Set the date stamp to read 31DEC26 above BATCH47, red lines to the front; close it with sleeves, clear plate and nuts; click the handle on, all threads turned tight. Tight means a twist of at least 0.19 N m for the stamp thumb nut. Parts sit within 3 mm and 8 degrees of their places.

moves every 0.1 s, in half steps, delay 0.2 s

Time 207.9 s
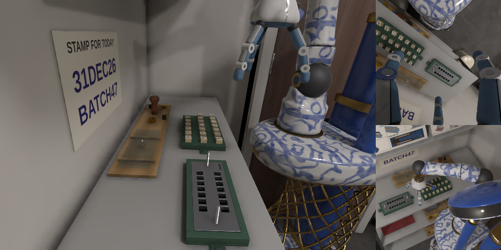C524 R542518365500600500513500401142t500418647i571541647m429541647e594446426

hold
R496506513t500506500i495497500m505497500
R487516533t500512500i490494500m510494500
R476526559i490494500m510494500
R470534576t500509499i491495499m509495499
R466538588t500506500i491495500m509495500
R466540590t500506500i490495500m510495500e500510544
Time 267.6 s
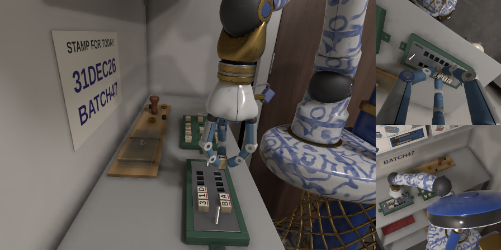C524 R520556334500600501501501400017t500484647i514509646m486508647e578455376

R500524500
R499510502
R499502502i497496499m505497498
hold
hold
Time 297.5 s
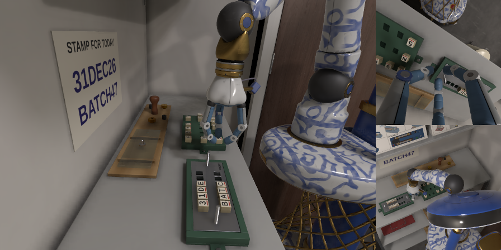C524 R523557366500600499501499400021t500481646i516509646m484509646e585449390

R508500614i502501501
R509500613
R509500613
R507506610
R507520604
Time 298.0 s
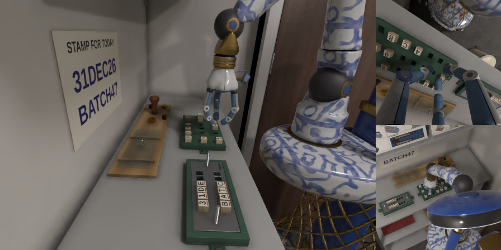C524 R525558396500600499501499400023t500480647i517510647m483510647e591447399

R505530578
R503534541
R500528513
R499516502
R500506500
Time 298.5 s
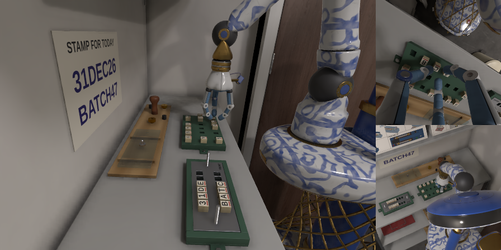C524 R527564415500600499501499400024t500480647i517510647m483510647e588448402

hold
hold
hold
R500510500
R500520500
R500520500
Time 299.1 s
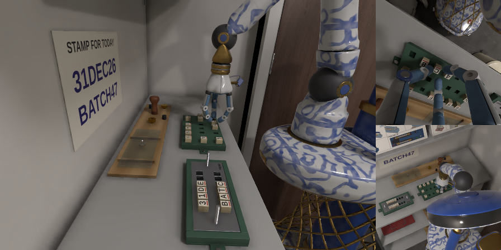C524 R527565415500600500501500400024t500480647i517510647m483510647e586448402

R500512500
R500506500
hold
hold
R500500500t500502501i497498500m503499500
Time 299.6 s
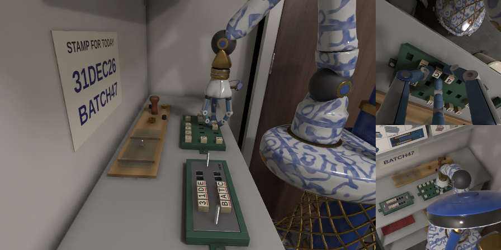C524 R527569415500600500501500400023t500482646i517510647m483510647e583449402

Rt500504500i495497500m505498500
Rt500505500m505497500
Rt500501500i497499500m505497500
Rt500503499i496498498m504498498
Rt500504498i495497497m505497497
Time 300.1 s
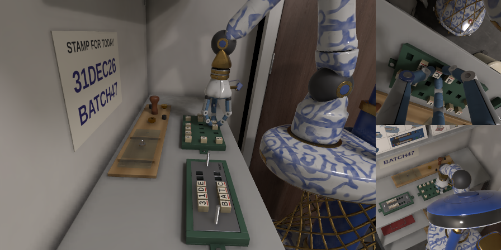C524 R527569415500600500501500400018t500483647i515508648m485508648e583449402

hold
R500496500
R500488500
R500480500
R501472498
R498454493
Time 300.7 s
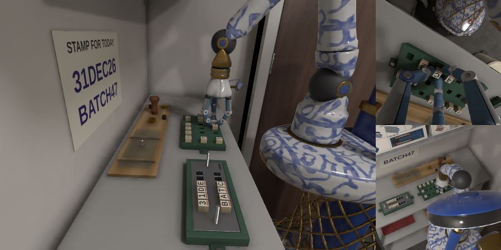C524 R527568415500600500501500400017t500484647i514508647m486508647e584449402

R496440480
R490444448
R482460416
R478480396
R478492391
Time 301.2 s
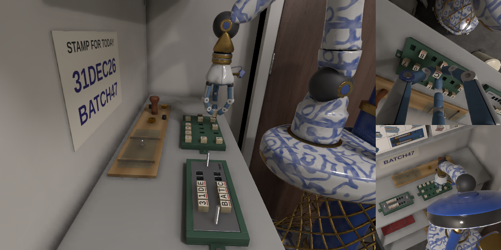C524 R526556410499600500501500400017t500484647i514508647m486508647e592447402

R476498391
R476500391
R478502389e469510460
R478502389
R476500389
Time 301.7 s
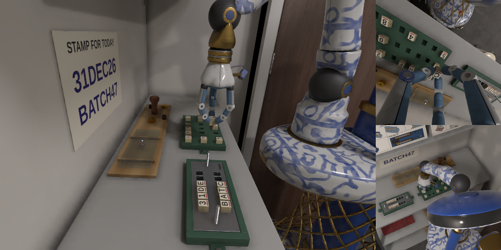C524 R520553382500600501501501400017t500484647i514508647m486508647e587448396

R476500391
R478502391
R479506394
R481526407
R483544425
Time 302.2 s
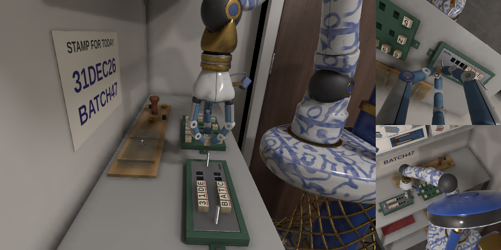C524 R514554353500600501501501400017t500484647i514508647m486508647e578453384

R489548456
R497540484
R500524500
R499510502
R499504502
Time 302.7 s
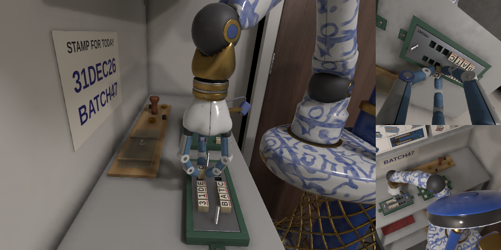C524 R510563336500600501501501400017t500484647i514508647m486508647e570459374

hold
hold
hold
R502502501
R502506501i497497498
R502510501
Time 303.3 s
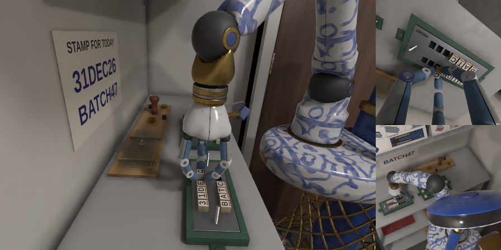C524 R510564337500600500501500400017t500484647i514508647m486508647e569460374

R499512502
hold
R500502500
hold
hold
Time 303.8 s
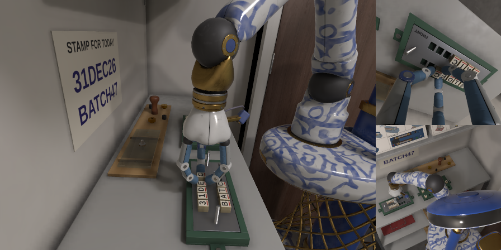C524 R510567337500600500501500400017t500484647i515508647m486508647e568460374

Rt500502499i498499499m502498499
Rt500501500i499500500m501500500
Rt500499500i501501500m499501500
Rt500498500i502501500m498501500
Rt500497500i502501500m498501500
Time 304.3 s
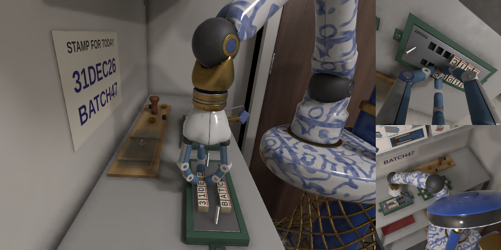C524 R510567337500600500501500400018t500483647i515508647m486508647e568460374

Rt500497500i503501500m497502500
Rt500493500i506504500m494504500
Ri505503500
hold
hold
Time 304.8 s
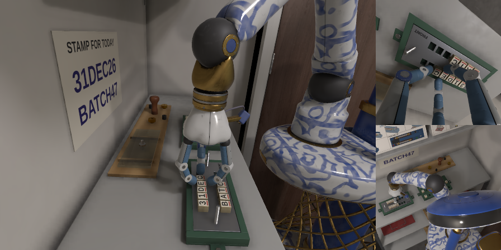C524 R510567337500600500501500400031t500476647i521511647m480512647e568460374

Ri500501500
hold
R499486502
R501464504
R498454525t500504499i498499499m502498499
R495460559t500505498i495497498m505496498
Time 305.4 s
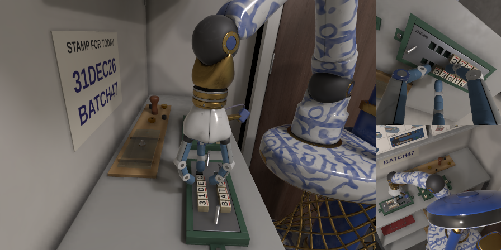C524 R510565337500600500501500400035t500474647i522513647m478513647e569460374

R492474588t500503500i498498500m503498500
R490488600t500501500i499499500m502499500
R489498602t500503499i497498499m503499499e512486534
R489500602t500501500i499500500m501500500e511490529
R491500602t500503499i496498499m504498499
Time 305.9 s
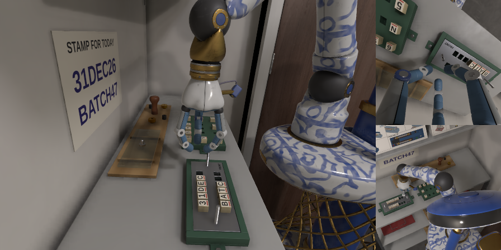C524 R508557356500600500501500400027t500478647i519511646m482510646e573455383

R488498604t500500501i500500501m500500501
R489500602t500501499i498499499m502499499
R489502602t500502499i497499499m502498499
R492510599t500500501i501500501m499500501
R493520590t500499501m498501501
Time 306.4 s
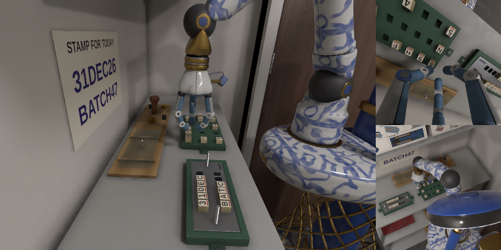C524 R506558382500600499501499400022t500481646i516509646m484509646e575453392

R494528563
R495530532
R499526508
R500514500
R500504500
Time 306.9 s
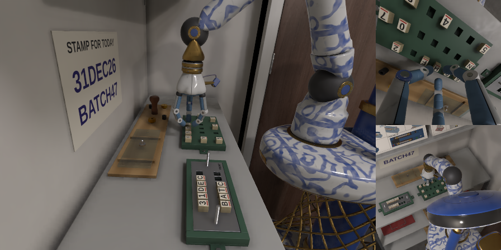C524 R504564399500600499501499400024t500480646i517509647m483510646e571454397

hold
R500500500
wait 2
R500510500
R500520500
R500520500
R500514500
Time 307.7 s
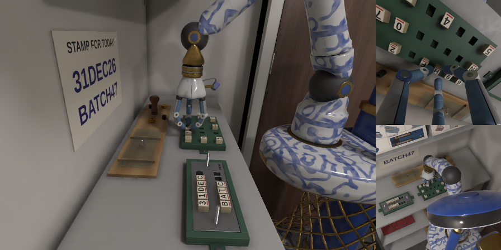C524 R504566399500600500501500400024t500480646i517509647m483510646e570454396

hold
hold
Rt500502501i497499500m502499500
Rt500504501i495498500m504498500
Rt500504500
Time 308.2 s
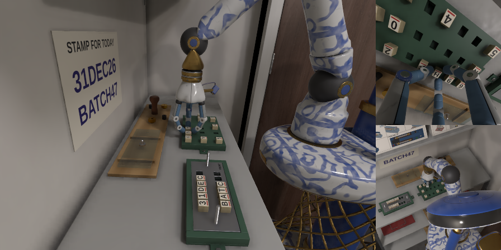C524 R504569399500600500501500400023t500481646i517509647m483510646e568455396

Ri495497500m504498500
Ri498498499m501499499
Rt500505498i495497497m504497498
hold
R500496500
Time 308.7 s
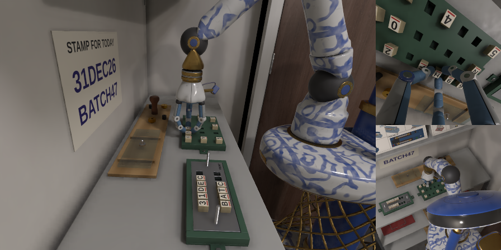C524 R504569399500600500501500400017t500483647i514508647m485508647e568455396

R500490500
R500480500
R501470498
R503454492
R504444482
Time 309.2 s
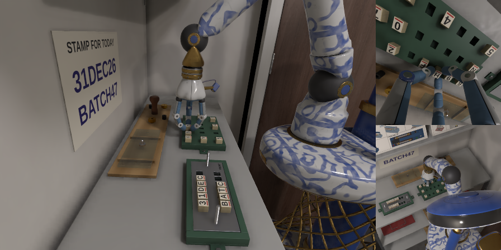C524 R504566399500600500501500400017t500484647i514508647m485508647e569455396

R512446453
R520460422
R527476401
R528492398
R526498397
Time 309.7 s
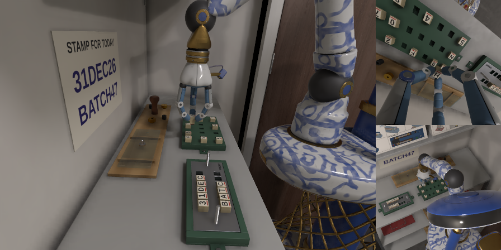C524 R507554387499600500501500400017t500484647i514508647m485508647e577451395

R526500397
R527500395
R527500395i496496498m505498498
R527502395e500506462
R527508400
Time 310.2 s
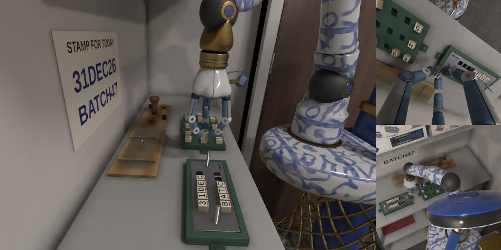C524 R515553357500600501501501400017t500484647i514508647m485508647e580452387

R523528413
R518546434
R510546463
R504536487
R500522500
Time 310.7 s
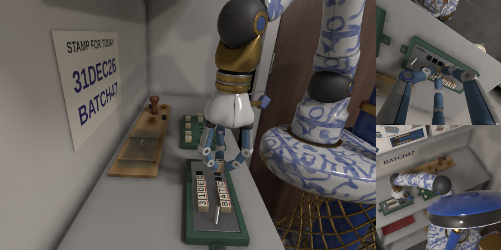C524 R520560337500600501501501400017t500484647i514508647m486509647e577455379

R499510502
R499502502
hold
hold
R500504500
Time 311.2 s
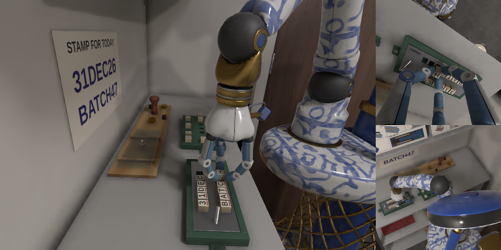C524 R520564337500600500501500400017t500484647i514508647m486509647e575456377

R501508498
R501510498
R500510500
hold
hold
R500500500
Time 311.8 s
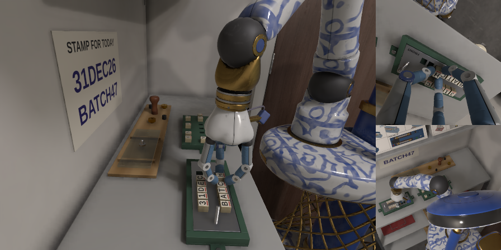C524 R520567337500600500501500400017t500484647i514508647m486509647e574457376

hold
Rt500503499i496498498m503497498
Rt500501500i499499500m501499500
Rt500499500i501500500m499500500
Rt500499500i501501500m499501500
Rt500498500i502501500m498501500
Rt500498500i502502500m498502500
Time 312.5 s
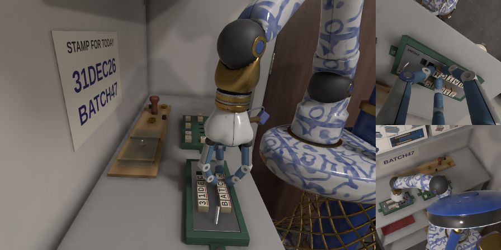C524 R520567337500600500501500400018t500483648i515508647m485508647e574457376

Rt500495500i505503500m495503500
Rt500494499i506504499m494503500
hold
hold
hold
